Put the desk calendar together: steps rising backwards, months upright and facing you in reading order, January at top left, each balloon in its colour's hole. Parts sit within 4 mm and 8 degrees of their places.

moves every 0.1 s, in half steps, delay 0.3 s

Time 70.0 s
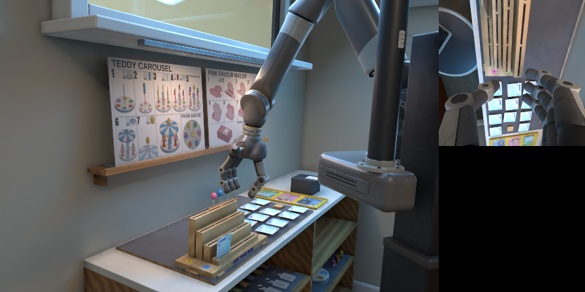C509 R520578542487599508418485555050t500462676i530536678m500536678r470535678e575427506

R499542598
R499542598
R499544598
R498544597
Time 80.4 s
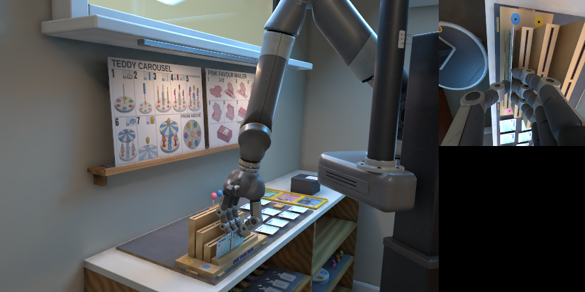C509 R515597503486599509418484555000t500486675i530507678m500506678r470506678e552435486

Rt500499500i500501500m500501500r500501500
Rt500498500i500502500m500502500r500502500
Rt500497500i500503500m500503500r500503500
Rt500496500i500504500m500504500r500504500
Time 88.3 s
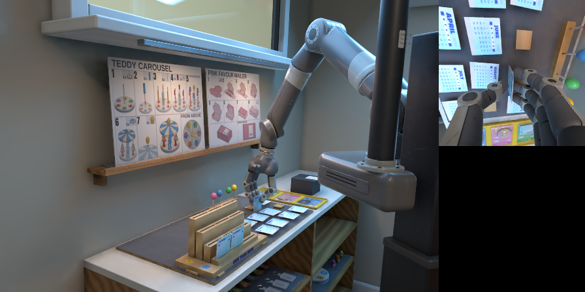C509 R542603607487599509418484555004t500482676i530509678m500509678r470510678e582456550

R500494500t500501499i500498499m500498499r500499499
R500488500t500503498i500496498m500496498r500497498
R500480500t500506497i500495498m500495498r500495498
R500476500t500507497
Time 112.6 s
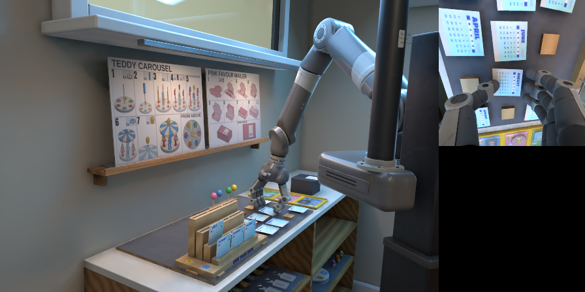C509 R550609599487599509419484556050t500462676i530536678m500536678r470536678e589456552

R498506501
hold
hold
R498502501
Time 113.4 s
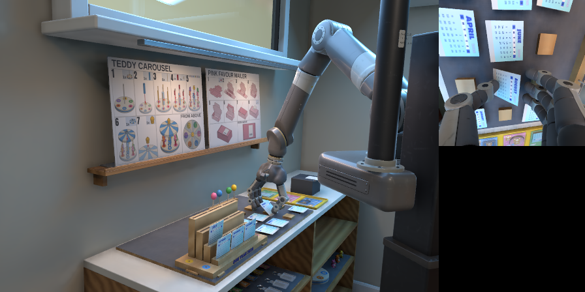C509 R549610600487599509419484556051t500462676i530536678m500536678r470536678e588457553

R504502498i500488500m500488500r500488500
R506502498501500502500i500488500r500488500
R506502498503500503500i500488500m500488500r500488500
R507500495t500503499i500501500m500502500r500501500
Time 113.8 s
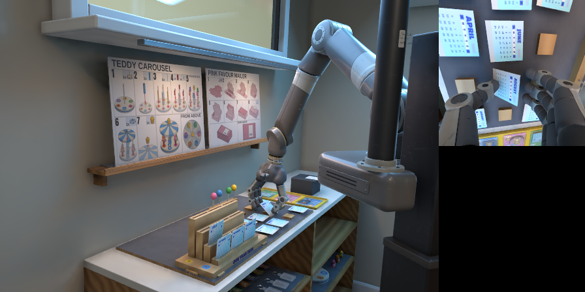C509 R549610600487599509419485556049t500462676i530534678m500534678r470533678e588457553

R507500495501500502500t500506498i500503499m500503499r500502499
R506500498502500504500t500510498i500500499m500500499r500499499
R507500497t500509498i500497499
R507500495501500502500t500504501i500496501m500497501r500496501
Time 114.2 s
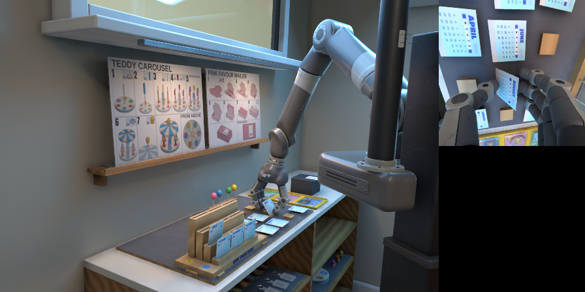C509 R550611599486598510419483556039t500463676i530524678m500525678r470524678e589457553

R504500494501500502500t500509502i500497501m500497501r500496501
R505500496501500502500t500509501i500496500m500497500r500496500
R507496497t500509500i500495500m500495500r500496500
R508492494499500498500t500501500i500495500m500495500r500499500
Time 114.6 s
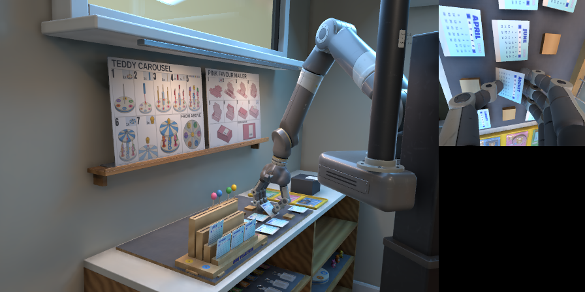C509 R552611598484598511419481555029t500471675i530523678m500523678r470521678e591456553

R510484493498500496500i500495500
R512478493498500496500t500497500i500495500m500495500
R514478492497500497500m500495500
R517480488497500497500t500504499i500500499m500500499r500498499
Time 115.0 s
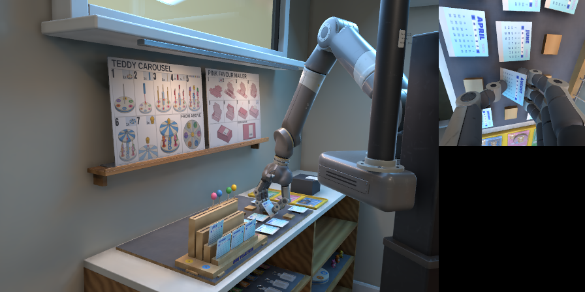C509 R553609597484598511419481555017t500478676i530517678m500518678r470518678e592454551

R515482489t500504500i500497500m500497500r500496500
R511486491499500498500t500505500i500495500m500496500r500495500
R507490497t500504500i500496500r500495500
R504494498t500505500i500495500m500495500r500494500
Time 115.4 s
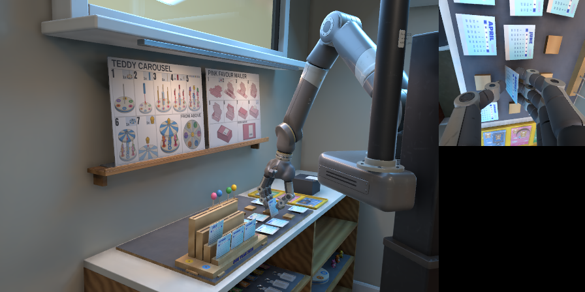C509 R557605595486599509419484556014t500477676i530514678m500515677r470518678e594450549

Rt500505500m500496500r500495500
R500498500t500504500i500497500m500496500r500495500
R500494500t500505500r500496500
R500488500t500505500
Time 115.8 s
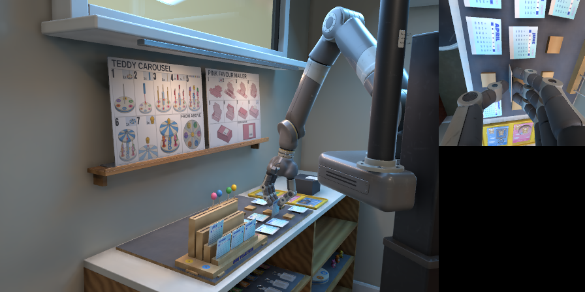C509 R558603594487599509419484556004t500483676i530509678m500510678r470511678e595448547

R502480499t500502499i500499499r500499499
R500476500t500504497i500497498m500497498r500497498
R500484500t500506497i500495498m500496498r500496498
Rt500506497
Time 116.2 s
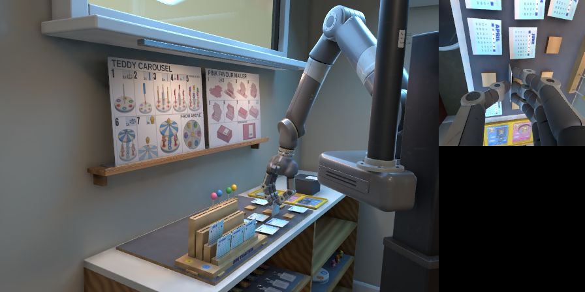C509 R558601594487599509419484556000t500486676i530507678m500508678r470508679e595447546

hold
hold
R496486491
R488474477
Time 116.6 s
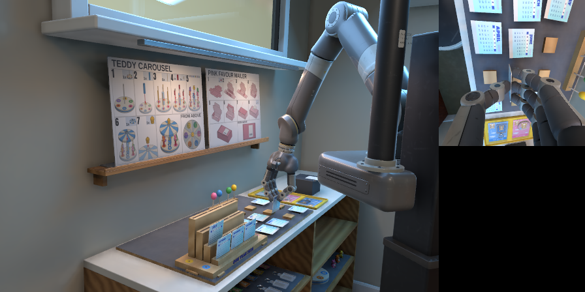C509 R558598594487599509419484556000t500486675i530506678m500507678r470507678e596445545

R473474448501500497500
R462480423
R456482408503500497500
R454482404
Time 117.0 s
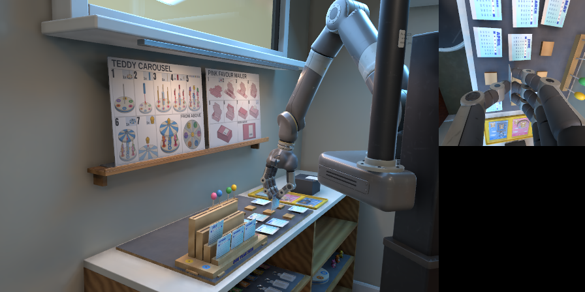C509 R555594588488599509419484556000t500486675i530506678m500507678r470507678e593441540

R454482404501500497500
R454482404501500497500
R453482407503498497500
R456482408
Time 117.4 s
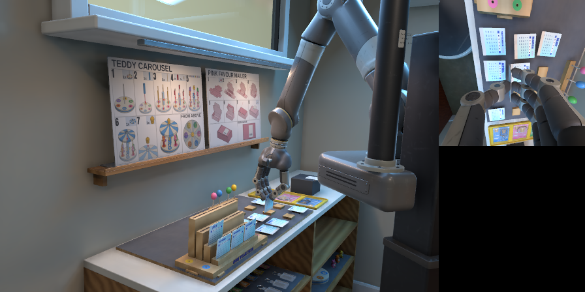C509 R545590568489599511418485556000t500486675i530506678m500507678r470507678e582434526

R454484409501500497500
R453486412
R449488409501500497500
R445492408
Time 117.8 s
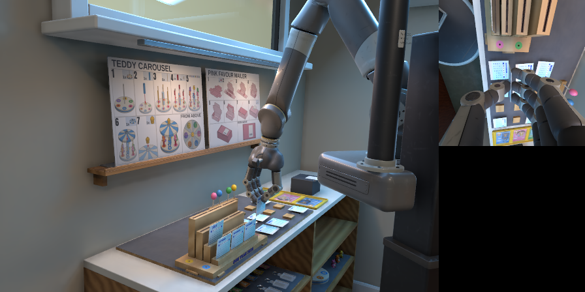C509 R535586547491599513418485555000t500486675i530506678m500507678r470507678e573429509

R444496407
R443498409
R442500412
R444502417
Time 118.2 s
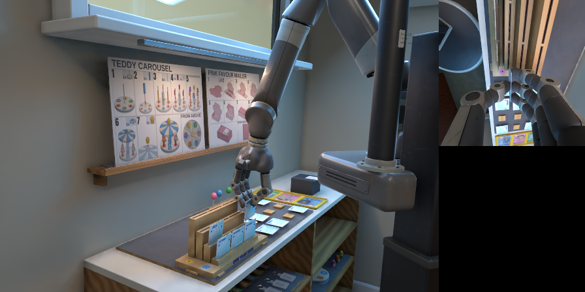C509 R523584527492599514418486555000t500486675i530506678m500507678r470507678e566427494

R457504436
R473508457500500500500
R487508480
R494504492
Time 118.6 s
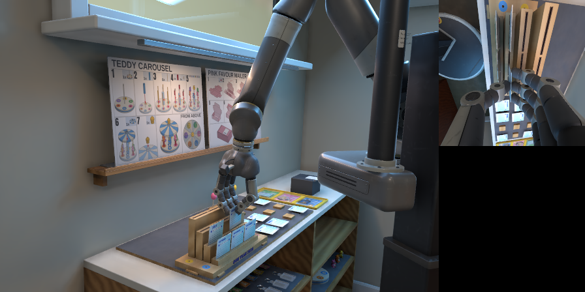C509 R511584509492599514418486555000t500486675i530506678m500507678r470507678e560429482

hold
hold
hold
hold
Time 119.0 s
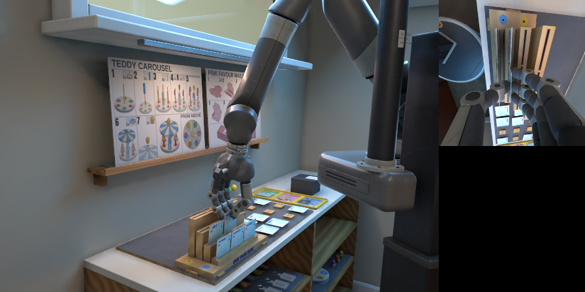C509 R509586506493599514418486555000t500486675i530506678m500507678r470507678e558430480

hold
R500500500502502499500
R497504499503506497500
R497506497504508494500
R499506498503506497500
R499506498502502499500
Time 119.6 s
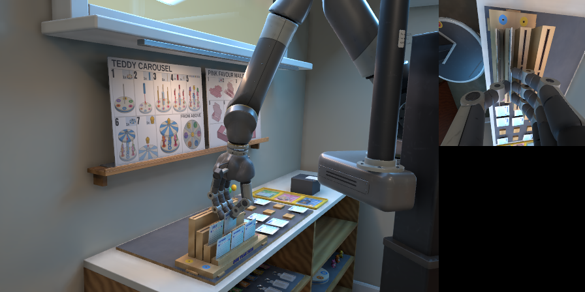C509 R509586506493599515418486556000t500486675i530506678m500507678r470507678e557431479

R500506500
R499504498
R498502496
R499502498498500501500
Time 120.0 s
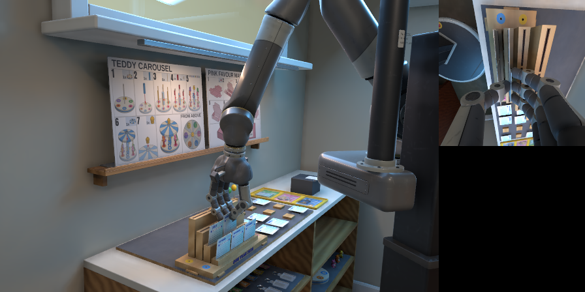C509 R509587506496599517420487559000t500486675i530506678m500507678r470507678e555432477

R501504502494500502500
R505504507490500507500
R508504508486500508500
R506504508488500507500
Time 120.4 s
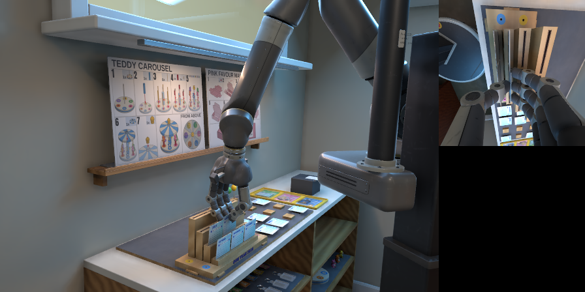C509 R509588506496599516420487559000t500486675i530506677m500507677r470508678e555432478

R502502506493502505500
hold
hold
hold
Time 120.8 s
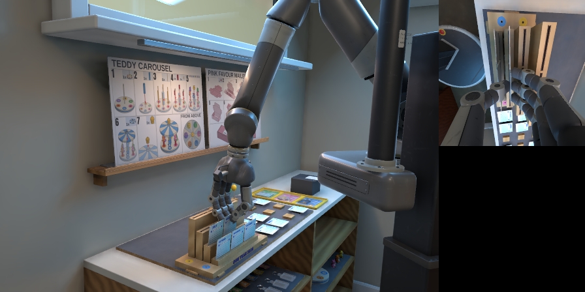C509 R510589507490599508421488560000t500486675i530505677m500507677r470508678e557431488

Rt500504498i500499500m500498499r500497499
R502498499t500501500m500499500r500499500
Rt500499500i500501500m500501500r500501500
Rt500498500i500503500m500503500r500503500
Rt500497500i500504500m500504500r500504500
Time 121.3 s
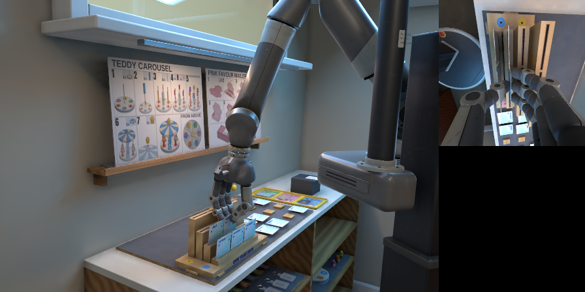C509 R510589507490599508421488560000t500486675i530506678m500507677r470508678e558431488

Rt500497500
Rt500498500i500506500m500505500r500504500
Rt500501500
Rt500501500i500504500
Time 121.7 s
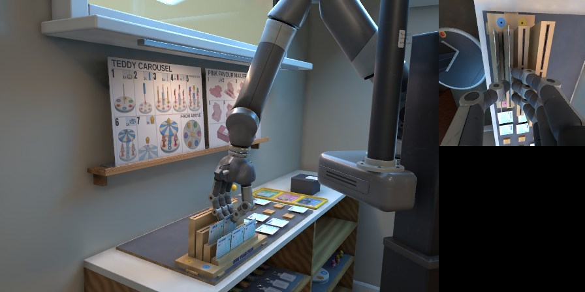C509 R510589507490599508421488560003t500483676i530509678m500510678r470511678e558431488

R502498499
R504498498
hold
hold
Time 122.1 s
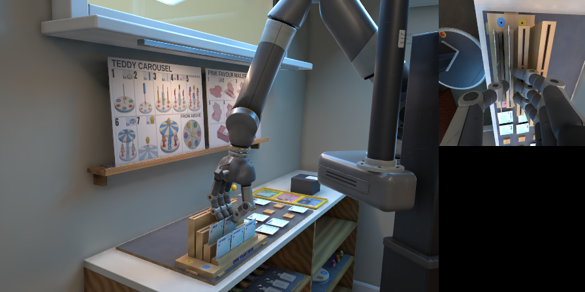C509 R510588507490599508421488560008t500483676i530513678m500514678r470514678e558431488

R500484500i500501500
R505466502
R522458515500498500500
R542462527t500495500i500505500m500505500r500505499
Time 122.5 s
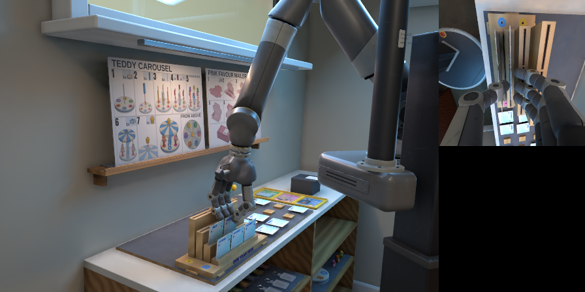C509 R510588507490599507421488560008t500483676i530514678m500514678r470515678e559430487

R562476543501498502500t500487500i500513500m500513500r500513499
R577494556501498502500t500480500i500519500m500518500r500518500
R578508564t500483500i500516500m500517500r500517500
R572518569500498500500
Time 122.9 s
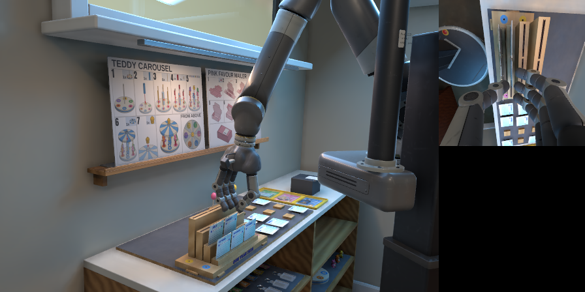C509 R517580511490599508420487559013t500481676i530517678m500517678r470517678e571424489

R559530575503496501500r500505500
R548540580
R536548583
R528554584500498500500
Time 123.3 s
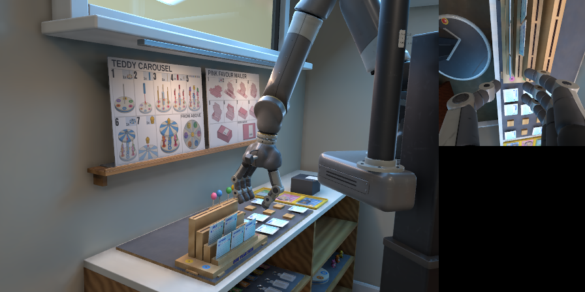C509 R533582525488599508420486558049t500463676i530535678m500535678r470535678e576424501

R525560577501498502500
R521562567
R511554541
R505542517
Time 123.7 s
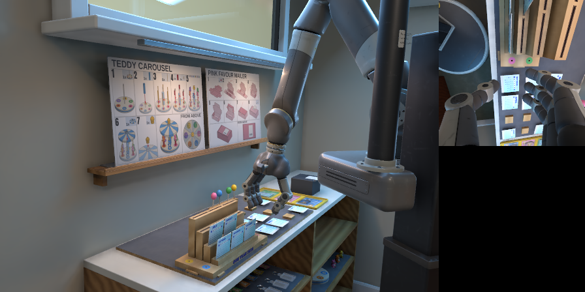C509 R541593544488599508419485556051t500462676i530535678m500536678r470536678e575433520

R502522504
R500508500
hold
hold
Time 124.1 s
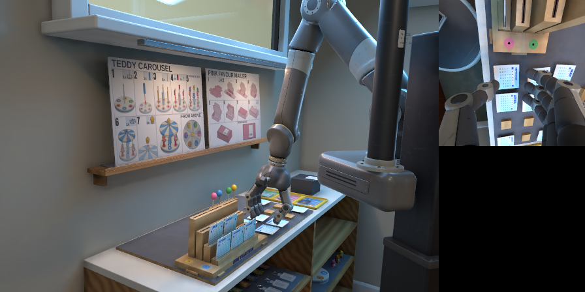C509 R543604551487599508419485556051t500462676i530535678m500536678r470536678e572441529

hold
hold
hold
R502510499
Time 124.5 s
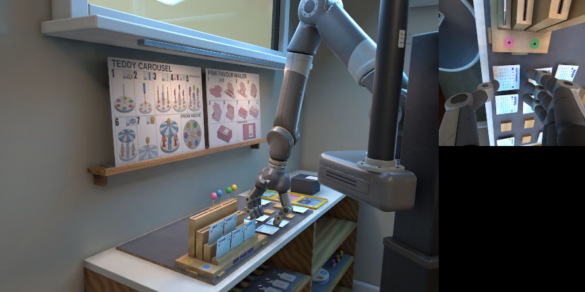C509 R543605551487599509419485556051t500462676i530535678m500536678r470536678e571441529

R502520499500498500500
R502520499
R500516500
R498508501
R496504502
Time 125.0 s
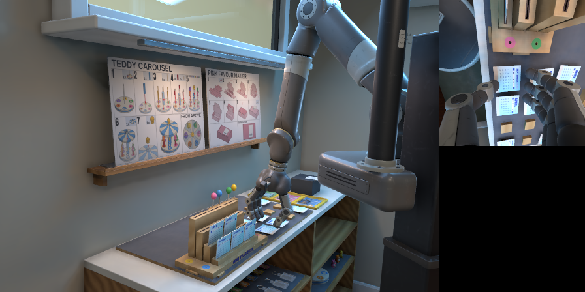C509 R543608551487599508418485555051t500462676i530535678m500536678r470536678e570443531

R495500504
R495500504
R494504502
R498506501
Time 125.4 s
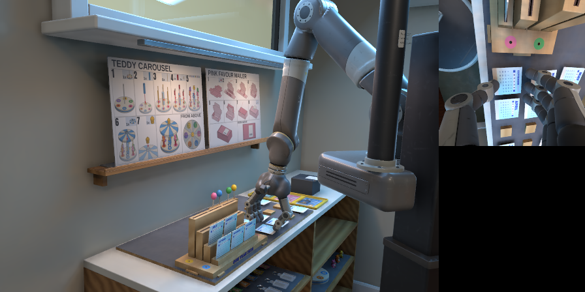C509 R543609552487599508418485555051t500462676i530535678m500536678r470536678e569445532

R500506500
hold
hold
hold
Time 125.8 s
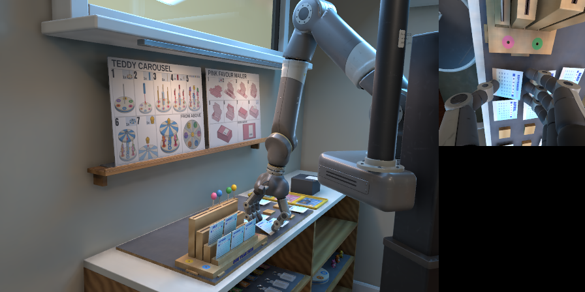C509 R542610552487599508418485555051t500462676i530535678m500536678r470536678e568446532

R502500499503500501500i500493500m500493500r500493500
R503500497i500489500m500489500r500488500
R505500496501500502500i500489500m500489500r500488500
R507500497502500504500i500489500m500489500r500488500
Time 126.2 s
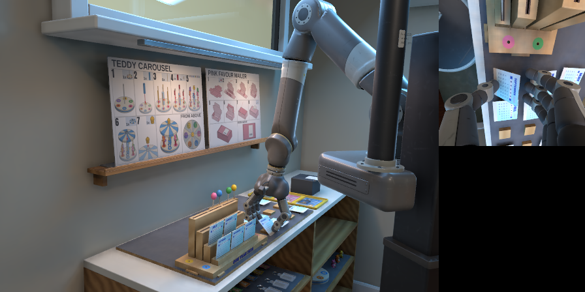C509 R542610552487599509418484555051t500462676i530535678m500536678r470536678e567446532

R507500497t500503500i500501500m500501500r500501500
R507500495501500502500t500507499i500500499m500501499r500501499
R507500495501500502500t500507500i500496500m500496500r500497500
R507500497502500504500t500511500i500496500m500496500r500496500
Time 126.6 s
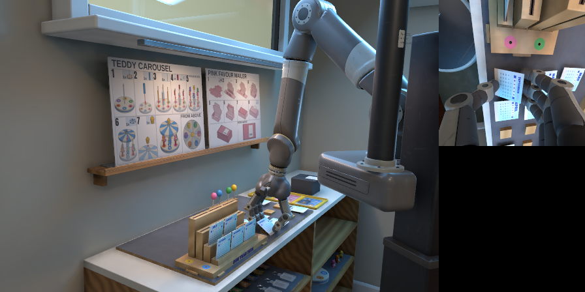C509 R543610551485598510418482555038t500462676i530522678m500523678r470522678e568445532

R506500498t500511501i500497501m500497501
R505500496t500511500i500496500m500496500r500496500
R507496495t500505500m500496500
R508492494499500498500t500500499i500499500m500500499r500501500
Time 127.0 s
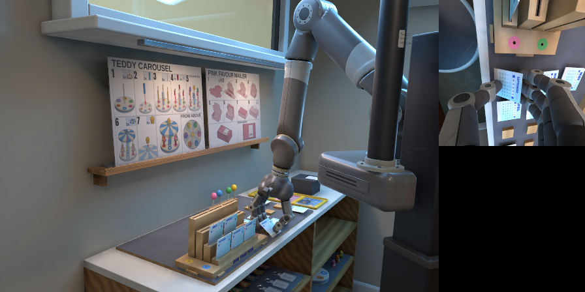C509 R545610550483598511419480555027t500471676i530521678m500521678r470521678e569445533

R510484493498500496500t500504499i500497500m500498500r500498500
R512480493498500496500t500505498i500497499m500497499r500497499
R514478492498500496500t500504500i500495500m500497500r500496500
R515480489497500497500t500503501m500497501r500496501
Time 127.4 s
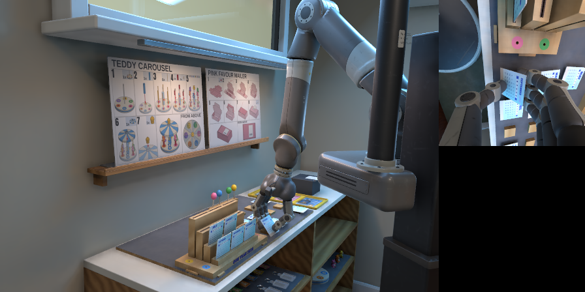C509 R546609549484598510419481555019t500477675i530518678m500519677r470519678e570443531

R515482489i500496501m500497501r500496501
R512486493499500498500t500503501i500496500m500496500r500495500
R508490494t500504500i500495500m500495500r500494499
R503494497t500505500i500495500m500495500r500494500
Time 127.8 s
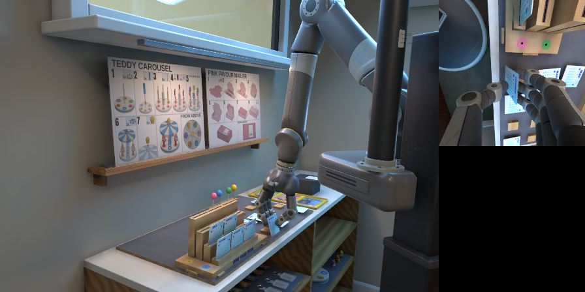C509 R549604547486599509418484555011t500481675i530513678m500516678r470515678e574439528

R502496499t500505500m500495500r500496500
Rt500505500m500496500
R500494500t500502499i500498499m500500499r500499499
R498488501t500504497i500497498m500499499r500497498
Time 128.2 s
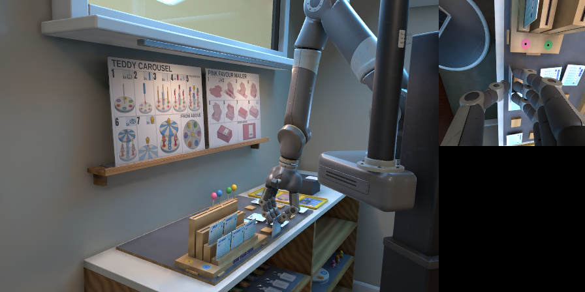C509 R551602546487599509418484555002t500485676i530508678m500510678r470508678e575437527

R500480500t500507496i500495497m500498498r500496497
R502478499i500496498r500496498
R500484500
hold
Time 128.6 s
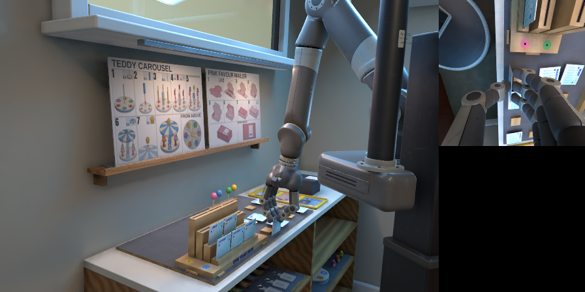C509 R551600546487599509418484555000t500487676i530507678m500509677r470508678e577435525

R500500500m500498500
Rr500496499
R500498500
R491484495
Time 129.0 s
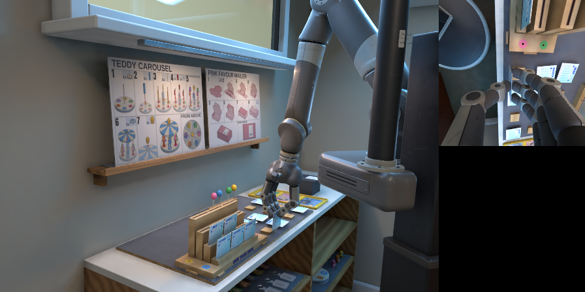C509 R551598546487599509418484555000t500487675i530507678m500508677r470508677e578434524

R478470490502500499500
R456462480504500498500
R434462470505500496500e469480428
R421462458507500495500e465484426
